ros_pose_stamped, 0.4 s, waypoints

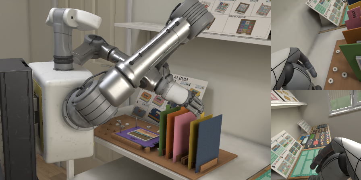R 544 -78 284, 76 8 -65, 15 -99 5, 12, tips 16 36 134, 25 65 135, 6 65 135, -12 66 131. L 668 241 161, 0 0 -100, -90 44 0, 10, tips 17 -32 122, 18 -70 124, 7 -47 80, -11 -43 72. Base. Camera -233 -1168 697, 41 87 -26, 91 -42 3
right_pose: {position: {x: 0.5443, y: -0.0781, z: 0.2839}, orientation: {x: -0.904, y: -0.079, z: -0.420, w: 0.008}}
right_gripper: {position: 0.0124}
right_thumb: {thumb_x: 0.0162, thumb_y: 0.0362, thumb_z: 0.1341}
right_index: {index_x: 0.0245, index_y: 0.0649, index_z: 0.1349}
right_middle: {middle_x: 0.0059, middle_y: 0.0649, middle_z: 0.1348}
right_ring: {ring_x: -0.0117, ring_y: 0.0657, ring_z: 0.1314}
left_pose: {position: {x: 0.6679, y: 0.2412, z: 0.1609}, orientation: {x: 0.531, y: -0.847, z: 0.000, w: 0.000}}
left_gripper: {position: 0.0103}
left_thumb: {thumb_x: 0.0166, thumb_y: -0.0318, thumb_z: 0.1221}
left_index: {index_x: 0.0183, index_y: -0.0699, index_z: 0.1239}
left_middle: {middle_x: 0.0067, middle_y: -0.0468, middle_z: 0.0804}
left_ring: {ring_x: -0.0110, ring_y: -0.0431, ring_z: 0.0716}
base: {forward: 0.0000, left: 0.0000, turn_left: 0.000}

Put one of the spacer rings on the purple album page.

right_pose: {position: {x: 0.5443, y: -0.0783, z: 0.2839}, orientation: {x: -0.904, y: -0.079, z: -0.420, w: 0.008}}
right_gripper: {position: 0.0129}
right_thumb: {thumb_x: 0.0163, thumb_y: 0.0361, thumb_z: 0.1342}
right_ring: {ring_x: -0.0116, ring_y: 0.0652, ring_z: 0.1315}
left_pose: {position: {x: 0.7213, y: 0.2134, z: 0.0463}, orientation: {x: 0.529, y: -0.849, z: 0.000, w: -0.001}}
left_gripper: {position: 0.0111}
left_thumb: {thumb_x: 0.0163, thumb_y: -0.0311, thumb_z: 0.1222}
left_index: {index_x: 0.0180, index_y: -0.0693, index_z: 0.1239}
left_middle: {middle_x: 0.0067, middle_y: -0.0469, middle_z: 0.0805}
left_ring: {ring_x: -0.0110, ring_y: -0.0430, ring_z: 0.0716}
base: {forward: -0.0001, left: 0.0000, turn_left: 0.000}
